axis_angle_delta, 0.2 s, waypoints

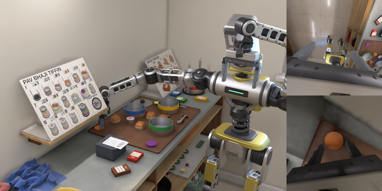R 332 -718 34, 12 -10 -99, -65 -76 -1, 66. L 389 110 508, 0 0 -100, 0 -100 0, 110. Base. Camera 1520 526 928, -73 -57 -38, -61 79 0

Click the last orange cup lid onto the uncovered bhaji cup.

right position: 0.5 -0.5 -1.1; rotation: -0.99 -0.12 -0.09 0.2
left position: 0.0 0.0 0.0
base: 0.0 0.0 0.0
